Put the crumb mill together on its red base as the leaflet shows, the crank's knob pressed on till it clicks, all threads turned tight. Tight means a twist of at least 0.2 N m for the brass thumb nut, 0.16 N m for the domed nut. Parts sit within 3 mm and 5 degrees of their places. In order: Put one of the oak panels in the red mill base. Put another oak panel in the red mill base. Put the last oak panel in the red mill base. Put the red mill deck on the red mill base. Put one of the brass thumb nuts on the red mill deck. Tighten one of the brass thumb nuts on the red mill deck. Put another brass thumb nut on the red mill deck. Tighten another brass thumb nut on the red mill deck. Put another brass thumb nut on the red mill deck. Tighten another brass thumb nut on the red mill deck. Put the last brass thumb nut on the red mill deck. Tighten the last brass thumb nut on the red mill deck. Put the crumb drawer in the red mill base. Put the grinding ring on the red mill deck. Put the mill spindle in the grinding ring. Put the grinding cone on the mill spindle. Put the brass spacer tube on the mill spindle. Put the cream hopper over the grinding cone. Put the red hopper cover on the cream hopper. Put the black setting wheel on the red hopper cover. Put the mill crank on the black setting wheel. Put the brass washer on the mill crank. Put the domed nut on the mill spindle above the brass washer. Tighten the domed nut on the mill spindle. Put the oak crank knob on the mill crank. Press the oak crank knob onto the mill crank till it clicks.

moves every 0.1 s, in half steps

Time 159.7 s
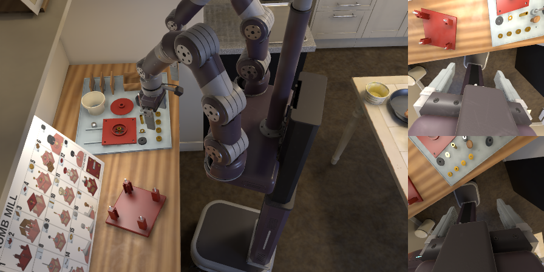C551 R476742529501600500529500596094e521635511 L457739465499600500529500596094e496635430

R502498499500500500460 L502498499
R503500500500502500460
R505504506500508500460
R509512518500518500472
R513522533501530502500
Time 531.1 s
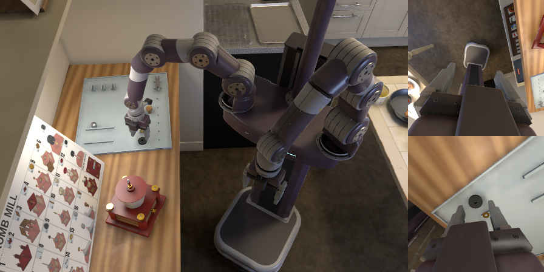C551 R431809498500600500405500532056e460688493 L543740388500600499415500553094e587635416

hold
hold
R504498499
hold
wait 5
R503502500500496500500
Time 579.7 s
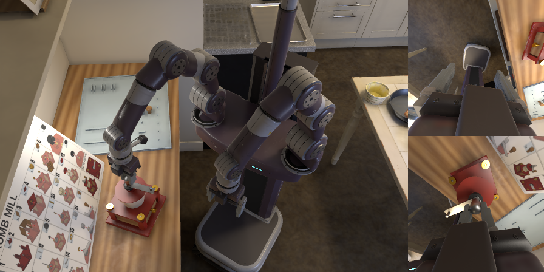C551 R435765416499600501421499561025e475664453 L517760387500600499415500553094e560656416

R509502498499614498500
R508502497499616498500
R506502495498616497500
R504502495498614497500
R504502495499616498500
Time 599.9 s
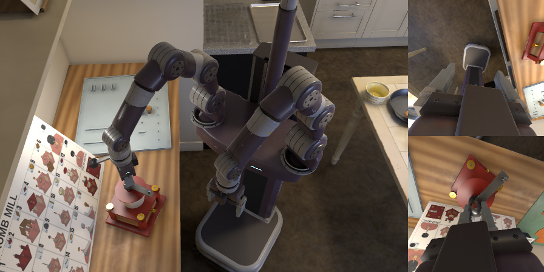C551 R435766415500600500546500411025e474665452 L517760387500600499415500553094e560655416

R503502500500534500500
R503506500500582500500
R501506502500608500500
R501506502499616498500
R501506502499616498500
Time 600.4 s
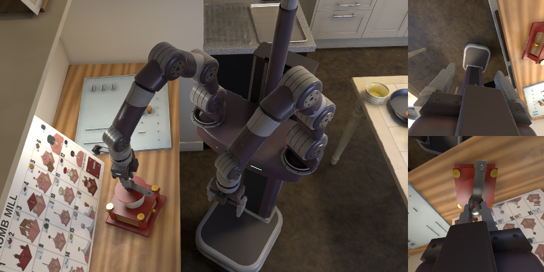C551 R435767415499600500474500403025e474665452 L517760387500600499415500553094e560655416

R501506502499614498500
R501506502499614498500
R501506502499616498500
R501506502499618498500
R502506503499616498500
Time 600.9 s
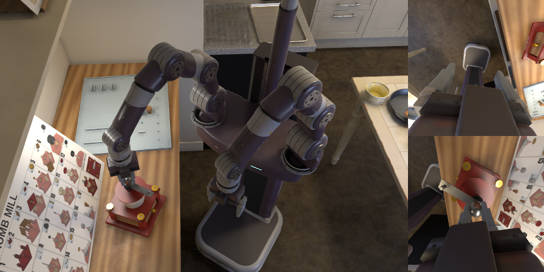C551 R434767415499600500405499469025e474665452 L517760387500600499415500553094e560656416

R502506503499616498500
R502506503500616497500
R502506503500616497500
R502506503499616498500
R504506502499618498500
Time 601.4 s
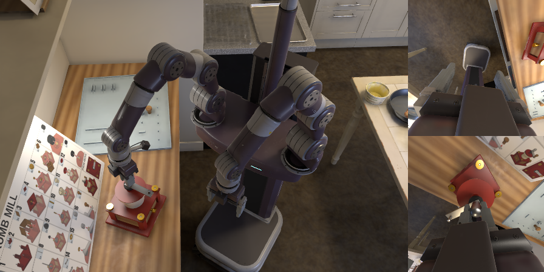C551 R434767415500600500429500571025e473665452 L517760387500600499415500553094e560656416

R504506502499618498500
R504506502499616498500
R504506502499614498500
R504506502499616498500
R504506502499616498500
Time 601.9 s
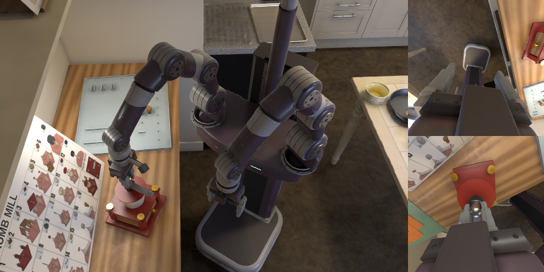C551 R435767415500600500542500591025e474665452 L517760387500600499415500553094e560656416

R503506500499616498500
R503506500499616498500
R503506500499618498500
R503506500499616498500
R503506500499616498500
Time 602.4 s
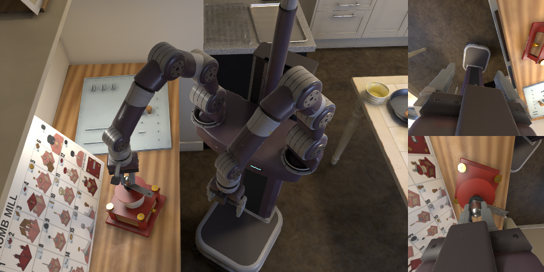C551 R435767414500600499600500502025e474665452 L517760387500600499415500553094e560656416

R501506502499614498500
R502506503499580498500
R504506502500534500500
hold
hold
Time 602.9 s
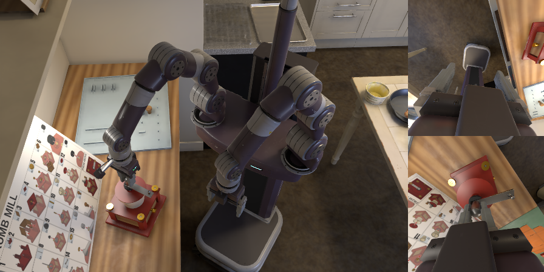C551 R435767414499600499585500447025e474665452 L517760387500600499415500553094e560656416

R501506502500500500510 L501498502500500500460
R501506502500500500506 L501498502500500500460
L500500500500500500473
R504498502
R504498502500498500500 L504498502
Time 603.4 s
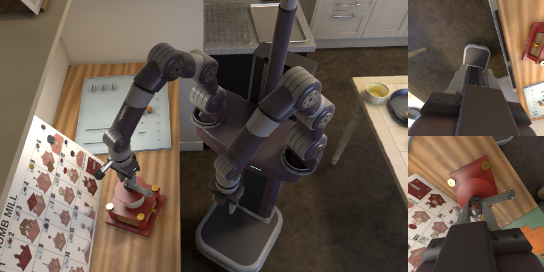C551 R435768414499600499585500447031e474665452 L516760387500600500415500553046e560656416

R504498502500464500500
R504498502500418500500
R501498502500392500500
R501498502501388502500
R502496503501386502500
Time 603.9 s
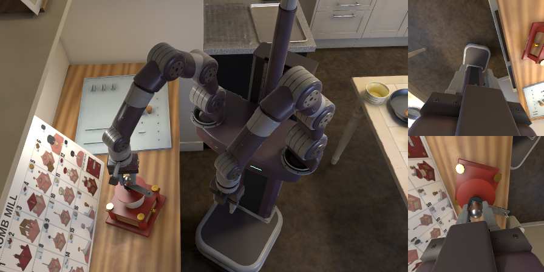C551 R435768415500600499598500518031e473665452 L517760387500600500415500553046e560655416

R502496503501384502500
R501498502500384500500
R503498500500384500500
R501498502501386502500 L497500502500504500500
R501498502501384502500 L491500502500508500500
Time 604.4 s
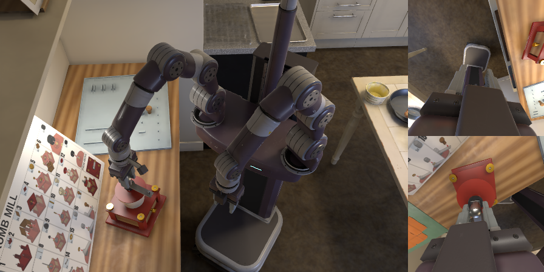C551 R435767415500600500528500596031e473665452 L516760387500600500416500554046e560656416

R501498502501386502500 L476500506500522500500
R501496502501386502500 L460502511500536500500
R501498502500386500500 L439504517500554500500
R500498500500386500500 L419504520501570502500
R500498500501386502500 L405506521501580502500
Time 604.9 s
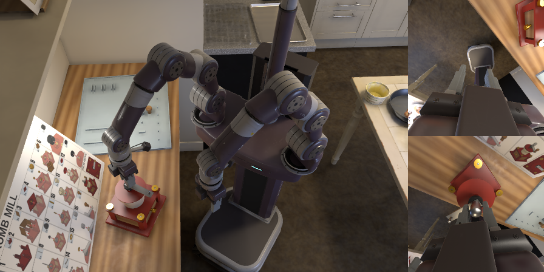C551 R435767415500600500426500568031e473665452 L502761390500600500445500584046e550659415

R501498502501386502500 L396506522499584506500
R504496502501386502500 L397506524499580516500
R503496500501386502500 L404506524500572526500
R503496500501386502500 L418502521501560534500
R503498500501384502500 L428500518505550542500
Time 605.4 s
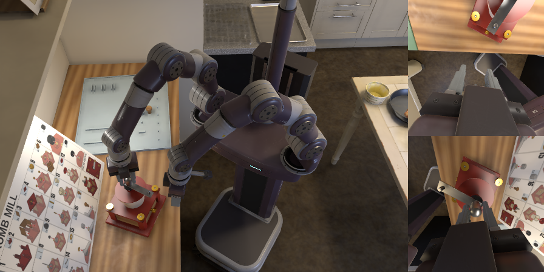C551 R434767415499600501407500464031e474665452 L475763397485599503514499599046e537667415

R504498499501386502500 L435500515509542541500
R504498499500386500500 L441498515511538537500
R503496500500384500500 L450496514512534531500
R501496502501386502500 L462496509510526525500
R503498500500386503500 L476496508508516519500
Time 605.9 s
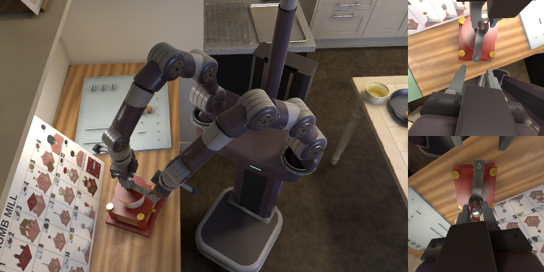C551 R434767415499600500490500401031e474665452 L459763401461590521547500588046e535671411

R506498501498386501500 L489498506506508511500
R504496502500420500500 L498498501504504505500
R504498502501466502500
hold
R503498500
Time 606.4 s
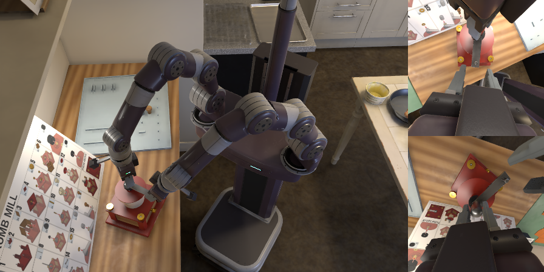C551 R435767415499600500547500412031e474665452 L457763401458587526551500586046e534672409

hold
hold
hold
L504496502
L505496504
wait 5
